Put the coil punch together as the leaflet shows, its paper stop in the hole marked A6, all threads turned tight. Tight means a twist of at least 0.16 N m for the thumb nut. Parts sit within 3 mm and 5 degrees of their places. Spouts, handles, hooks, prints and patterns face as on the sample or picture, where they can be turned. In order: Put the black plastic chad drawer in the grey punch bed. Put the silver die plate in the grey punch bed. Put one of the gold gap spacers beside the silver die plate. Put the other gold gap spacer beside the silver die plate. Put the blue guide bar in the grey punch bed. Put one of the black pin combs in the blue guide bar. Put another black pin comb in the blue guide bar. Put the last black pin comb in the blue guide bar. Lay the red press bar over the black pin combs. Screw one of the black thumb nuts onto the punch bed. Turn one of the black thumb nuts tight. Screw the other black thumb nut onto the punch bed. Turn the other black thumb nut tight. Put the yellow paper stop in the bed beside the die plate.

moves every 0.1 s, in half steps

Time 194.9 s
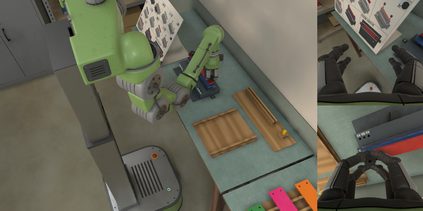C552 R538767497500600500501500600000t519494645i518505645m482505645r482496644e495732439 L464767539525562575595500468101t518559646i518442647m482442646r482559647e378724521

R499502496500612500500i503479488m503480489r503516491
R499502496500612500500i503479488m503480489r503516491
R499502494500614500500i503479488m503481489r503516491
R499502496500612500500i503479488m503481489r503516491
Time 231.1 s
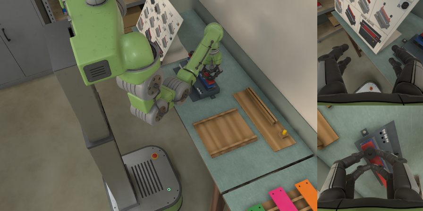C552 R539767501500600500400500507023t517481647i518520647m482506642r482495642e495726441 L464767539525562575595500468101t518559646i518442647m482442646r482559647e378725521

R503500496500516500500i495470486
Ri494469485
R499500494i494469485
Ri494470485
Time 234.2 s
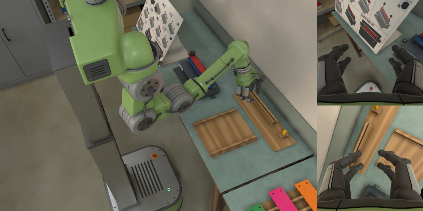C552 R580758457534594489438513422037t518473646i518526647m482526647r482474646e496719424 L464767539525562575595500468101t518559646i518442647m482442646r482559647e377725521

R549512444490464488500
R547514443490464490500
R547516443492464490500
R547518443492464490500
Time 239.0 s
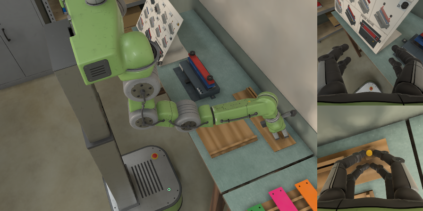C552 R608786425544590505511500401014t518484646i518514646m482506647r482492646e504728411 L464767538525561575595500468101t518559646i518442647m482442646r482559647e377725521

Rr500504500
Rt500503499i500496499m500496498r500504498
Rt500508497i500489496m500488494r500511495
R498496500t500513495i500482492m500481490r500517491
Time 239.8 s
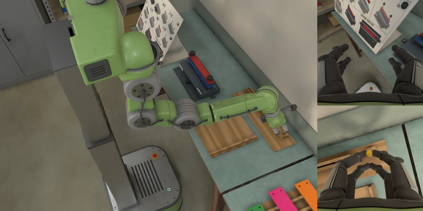C552 R606776426544590505511500401009t518487646i518511646m482504646r482494646e503726411 L464767538525561575595500468101t518559646i518442647m482442646r482559647e377725521

R442430542500494500500
R427438556500494500500
R415448564500494502500
R413458567500492502500
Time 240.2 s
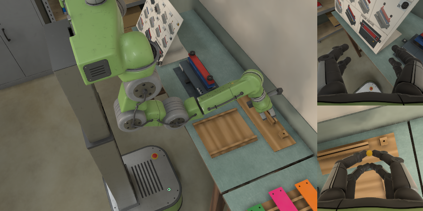C552 R591764438544590507516500401009t518487646i518511646m482504646r482494646e493725412 L464767538525561575595500468101t518559646i518442647m482442646r482559647e377725521

R410468569500492502500
R410474571500492500500
R408480571500492500500
R408484573500492502500
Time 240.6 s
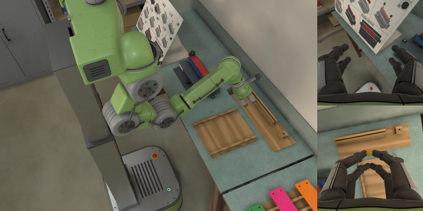C552 R572759453544590509521499402009t518487646i518511646m482504646r482494646e481725412 L464767538525561575595500468101t518559646i518442647m482442646r482559647e378725521

R408490573502492502500
R408494573502492502500
R406500570500492502500
R406502572500490502500
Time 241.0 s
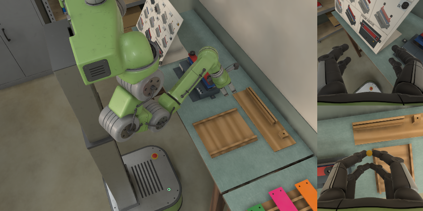C552 R553758468543590511527499404009t518487646i518511646m482504646r482494646e474725410 L464767538525561575595500468101t518559646i518442647m482442646r482559647e378725521

R408506573502490500500
R408512573502492500500
R410522569500492502500
R413532567500492502500
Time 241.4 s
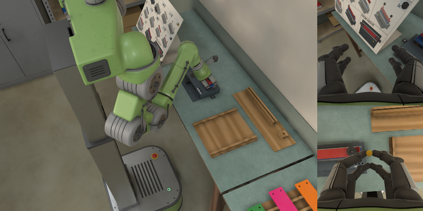C552 R534761483542590513532499405009t518487646i518511646m482504646r482493646e472725410 L464767538525561575595500468101t518559646i518442647m482442646r482559647e378725521

R422550561502492502500
R434562551502494500500
R455564533502496502500
R477552516
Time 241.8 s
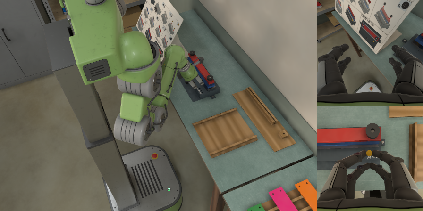C552 R522771492542590515535499406009t518487646i518511646m482504646r482493646e471729411 L464767539525562575595500468101t518559646i518442647m482442646r482559647e378725521

R493536505
R498518502
R500506500
hold
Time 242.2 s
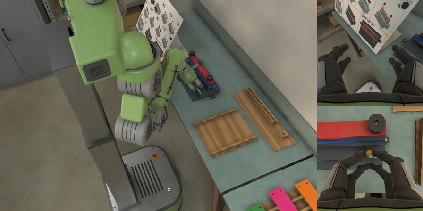C552 R521776493541590516536500407009t518487646i518511646m482504646r482493646e471731411 L464767538525561575595500468101t518559646i518442647m482442646r482559647e377725521

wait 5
R503500496
hold
hold
hold
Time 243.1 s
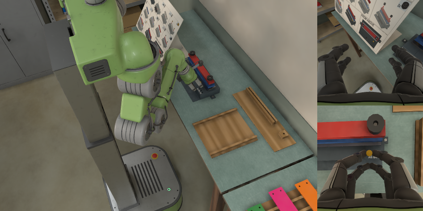C552 R522777493541590516536500407009t518487646i518511646m482504646r482494646e471731411 L464767539525561575595500468101t518559646i518442647m482442646r482559647e377725521

R500504500t500518491i500473485m500473483r500527484
R500508500t500522489i500468481m500468478r500531479
R500512498r500532479
R500512498
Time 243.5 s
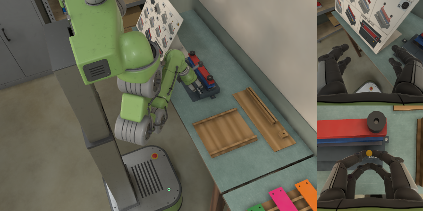C552 R522778493541590516536500407008t518487646i518511645m482504646r482494645e471731411 L464767539525562575595500468101t518559646i518442647m482442646r482559647e377725521

R500512498t500522488
R500510498
hold
hold
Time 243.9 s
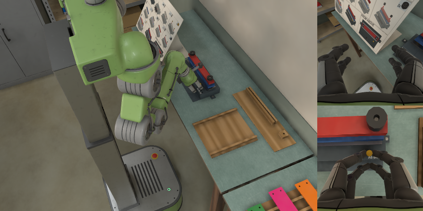C552 R522780493541590516536500407007t518488645i518511645m482504646r482494645e471732411 L464767538525561575595500468101t518559646i518442647m482442646r482559647e377725521

hold
R500506498t500523488i500466479m500466476r500533477
R500512498r500534477
R500514500
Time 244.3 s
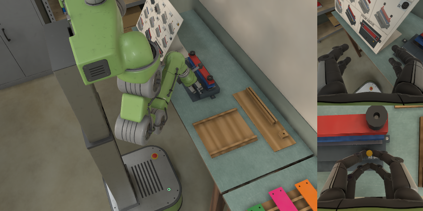C552 R522781493541590516536500407007t518488645i518511645m482504646r482494645e471732411 L464767538525561575595500468101t518559646i518442647m482442646r482559647e378725521

R500514500m500466475
R500514498
R500514498
hold
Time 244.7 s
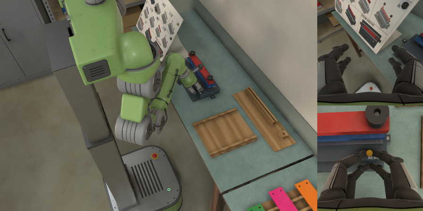C552 R522782493541590516536500407007t518488645i518511645m482504646r482494645e471733411 L464767538525561575595500468101t518559646i518442647m482442646r482559647e378725521

hold
Rt500518491i500473485m500473483r500527484
Rt500506497i500490496m500490495r500510495
Rt500499500i500500501m500501500r500499500
R498504498t500499500i500501500m500501500r500499500
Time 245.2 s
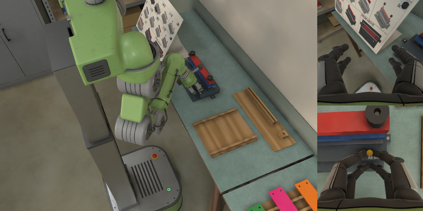C552 R522782493541590516536500407010t519487645i518512646m482505646r482493646e471733411 L464767538525561575595500468101t518559646i518442647m482442646r482559647e378725521

R496486497t500498500i500501500m500501500r500499500
R495464493t500498500i500501499m500501499r500499499
R493448470501500494500t500494500i500505500m500506500r500493500
R494444444504500491500t500488501i500511500m500518500r500485500
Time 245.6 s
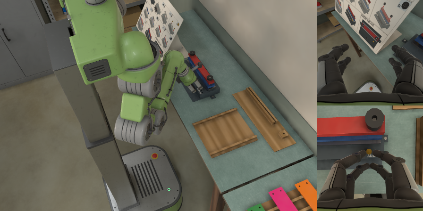C552 R521777491542589516536500407015t519483645i518514646m482507646r482490646e470731408 L464767539525562575595500468101t518559646i518442647m482442646r482559647e377725521

R496448420504500487500t500483501i500517501m500523501r500480501
R499456404505500483500t500481501i500519501m500524501r500478501e469502405 Le498500500
R502462401506500481500t500486500i500515500m500518500r500483500e465514400 Le500498500
R503464407505500483500t500493500i500509500e466518408 Le500496500
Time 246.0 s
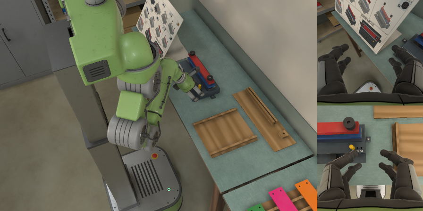C552 R520767473551583520536500407056t519463647i518534647m482533647r482467647e464731390 L464767538525561575595500468101t518559646i518442647m482442646r482559647e377725521

R503472429504500487500t500499500r500495500e474512432 Le498496500
R503482452502502490500e482508454
R501490472501502494500t500501500e490506476 Le500502502
R501494486e494506489 Le500498502
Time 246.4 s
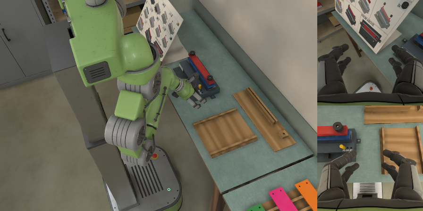C552 R521762463557579522536500407060t519461647i518537647m482538647r482462647e460733378 L464767538525561575595500468101t518559646i518442647m482442646r482559647e377724521

hold
R502500498
hold
hold
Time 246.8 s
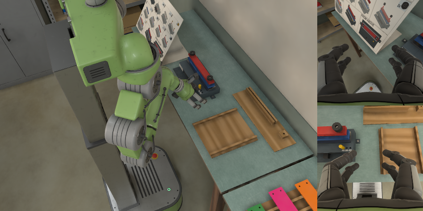C552 R521762461558579522536500407060t519462647i518538647m482538647r482462647e459734378 L464767538525561575595500468101t518559646i518442647m482442646r482559647e378724521

hold
hold
hold
hold
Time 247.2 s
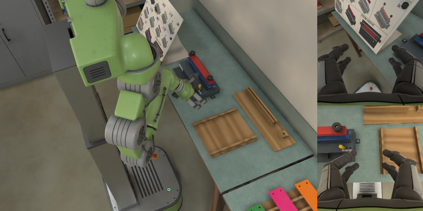C552 R521762461558579522536500407060t519462647i518538647m482538647r482462647e459734378 L464767538525561575595500468101t518559646i518442647m482442646r482559647e378724521

hold
hold
hold
hold
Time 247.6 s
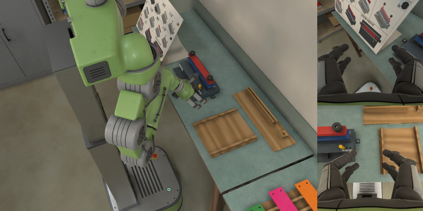C552 R521762461558579522536500407060t519462647i518538647m482538647r482462647e459734378 L464767538525561575595500468101t518559646i518442647m482442646r482559647e378724521

done
